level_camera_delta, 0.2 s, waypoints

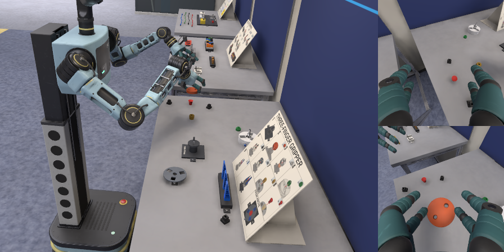R 58 628 1473, 34 68 65, 89 0 -46, 76, tips 19 -46 131, 19 46 131, -19 35 132, -19 -35 132. L 39 627 1774, 68 64 -35, -46 0 -89, 110, tips 19 63 131, 19 -63 131, -19 -63 131, -19 63 131. Base. Camera 837, 3 50 87, 100 -6 0

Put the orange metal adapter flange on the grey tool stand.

R500500499500500500500t500500500i500500500m500487498r500513498 L500500500500500500499t500500500i500500501m500500501r500500501 B508483502
